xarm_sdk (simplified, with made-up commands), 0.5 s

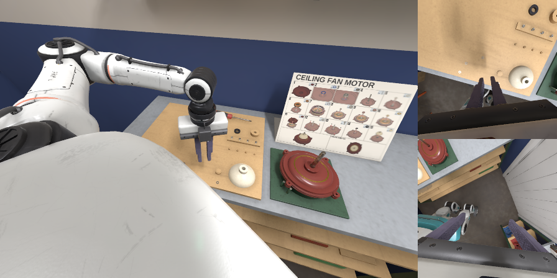R 272 -379 430, 0 0 -100, 0 -100 0, 128. L 321 315 109, 1 0 -100, 86 -52 1, 20. Base. Head 49 46. Camera 123 61 528, 45 53 -72, 76 -65 0
right.set_servo_cartesian([272.1, -379.2, 429.9, -179.9, 0.0, 0.1])
right.set_gripper_position(850)
left.set_servo_cartesian([320.8, 315.4, 109.1, 179.7, -0.2, 58.8])
left.set_gripper_position(132)
base.move(0.0, 0.0, 0.0)
head.move(49.3, 45.9)

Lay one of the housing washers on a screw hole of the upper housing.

right.set_servo_cartesian([272.1, -379.4, 429.9, -180.0, 0.0, 0.1])
left.set_servo_cartesian([248.4, 383.2, 54.6, 179.9, -0.1, 76.1])
head.move(49.1, 45.9)
